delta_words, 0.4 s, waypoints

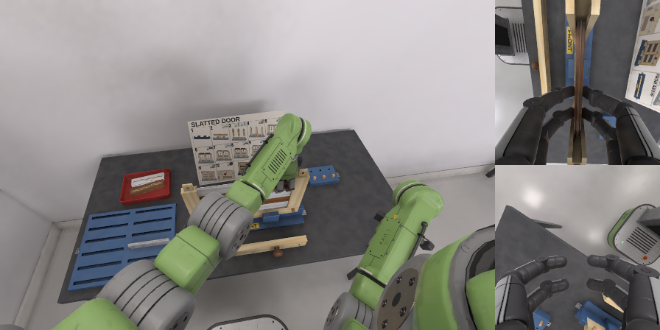R 415 717 257, 11 99 -4, -72 6 -69, 25, tips 18 -20 131, 18 20 131, -18 20 130, -18 -20 131. L 114 669 440, -1 100 0, -16 0 99, 4, tips 18 11 146, 18 -9 146, -18 -9 146, -18 11 146. Base. Head -9 52. Camera 1635, 0 78 62, 100 0 0

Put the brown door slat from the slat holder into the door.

R right 0 close 1t500500499i500500500m500499500r500500500 L down 8 tipaway 0 open 4t500503501i500498500m500498501r500503500 B500500500
